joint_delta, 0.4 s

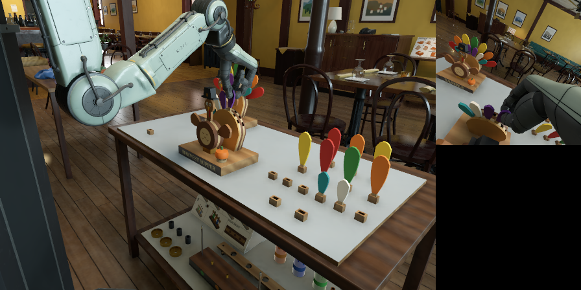R joints -43 0 124 6 -83 11, 398 363 228, -9 19 -98, 80 60 5, 1, tips 19 44 148, 30 63 150, 8 65 149, -13 52 67. Torso joints 698. Base. Camera 370 -538 420, -2 93 -38, 100 2 1

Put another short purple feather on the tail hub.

R497492491498518500499t502517493i498490496m499492496r500500500 B500500500
